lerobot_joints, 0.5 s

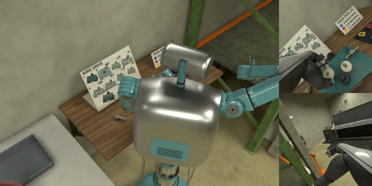R joints -20 123 10 141 -132 98 25, 394 -464 422, 80 -30 -52, -38 -92 -4, 96, tips 15 -12 123, 21 106 124, 4 106 125. L joints 25 9 -40 99 -17 -111 84, 445 168 124, 0 0 -100, -58 -81 0, 32, tips 15 -22 124, 24 -68 126, 6 -70 125. Torso joints 468. Base. Camera -844 -10 1461, 66 15 -73, 22 -98 0
{"right_j1.pos": -20.4, "right_j2.pos": 123.4, "right_j3.pos": 9.7, "right_j4.pos": 141.3, "right_j5.pos": -132.3, "right_j6.pos": 98.4, "right_j7.pos": 25.4, "right_grip.pos": 100, "right_thumb_x.pos": 15.0, "right_thumb_y.pos": -12.0, "right_thumb_z.pos": 123.1, "right_index_x.pos": 21.2, "right_index_y.pos": 105.6, "right_index_z.pos": 124.3, "right_middle_x.pos": 4.0, "right_middle_y.pos": 106.3, "right_middle_z.pos": 125.3, "left_j1.pos": 24.7, "left_j2.pos": 9.3, "left_j3.pos": -40.1, "left_j4.pos": 98.9, "left_j5.pos": -16.8, "left_j6.pos": -110.7, "left_j7.pos": 84.2, "left_grip.pos": 34, "left_thumb_x.pos": 14.8, "left_thumb_y.pos": -21.7, "left_thumb_z.pos": 124.1, "left_index_x.pos": 23.6, "left_index_y.pos": -68.0, "left_index_z.pos": 125.6, "left_middle_x.pos": 6.0, "left_middle_y.pos": -69.8, "left_middle_z.pos": 125.0, "t1.pos": 467.9, "forward.pos": 0.0, "left.pos": 0.0, "turn_left.pos": 0.0}

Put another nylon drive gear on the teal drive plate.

{"right_j1.pos": -20.4, "right_j2.pos": 123.3, "right_j3.pos": 9.7, "right_j4.pos": 141.3, "right_j5.pos": -132.3, "right_j6.pos": 98.4, "right_j7.pos": 25.4, "right_grip.pos": 100, "right_thumb_x.pos": 15.0, "right_thumb_y.pos": -12.0, "right_thumb_z.pos": 123.1, "right_index_x.pos": 21.2, "right_index_y.pos": 105.6, "right_index_z.pos": 124.3, "right_middle_x.pos": 4.0, "right_middle_y.pos": 106.3, "right_middle_z.pos": 125.3, "left_j1.pos": 24.3, "left_j2.pos": 9.4, "left_j3.pos": -40.2, "left_j4.pos": 98.3, "left_j5.pos": -16.9, "left_j6.pos": -109.6, "left_j7.pos": 84.7, "left_grip.pos": 18, "left_thumb_x.pos": 16.0, "left_thumb_y.pos": -32.5, "left_thumb_z.pos": 122.0, "left_index_x.pos": 22.8, "left_index_y.pos": -62.4, "left_index_z.pos": 124.4, "left_middle_x.pos": 5.8, "left_middle_y.pos": -64.9, "left_middle_z.pos": 123.8, "t1.pos": 467.9, "forward.pos": 0.0, "left.pos": 0.0, "turn_left.pos": 0.0}
